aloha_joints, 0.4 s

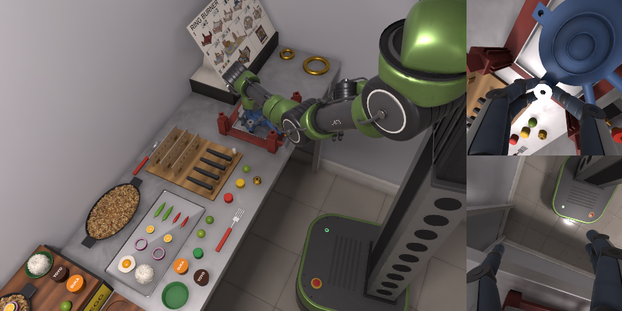R joints -3 -40 115 -42 -67 -92, 214 -283 867, 1 0 -100, -35 94 -1, 126, tips 0 -74 145, 12 73 147, -12 73 146. L joints -39 35 49 26 -99 60, 504 -156 933, 16 6 -99, -92 -35 -17, 16, tips 0 18 144, 12 -16 146, -12 -15 146. Torso joints 786. Base. Camera 180 736 2011, 25 -54 -80, -95 -31 -9
[-0.675, 0.605, 0.855, 0.460, -1.726, 1.050, 0.13, 0.000, 0.018, 0.144, 0.012, -0.016, 0.146, -0.012, -0.015, 0.146, -0.056, -0.703, 2.005, -0.736, -1.164, -1.609, 1.00, 0.000, -0.074, 0.145, 0.012, 0.073, 0.147, -0.012, 0.073, 0.146, 0.786, 0.000, 0.000, 0.000]

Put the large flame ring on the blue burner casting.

[-0.723, 0.697, 0.694, 0.002, -1.930, 0.004, 0.01, 0.000, -0.003, 0.135, 0.012, 0.000, 0.139, -0.012, 0.000, 0.139, -0.055, -0.703, 2.005, -0.735, -1.163, -1.611, 1.00, 0.000, -0.074, 0.145, 0.012, 0.074, 0.147, -0.012, 0.074, 0.146, 0.786, 0.000, 0.000, 0.000]
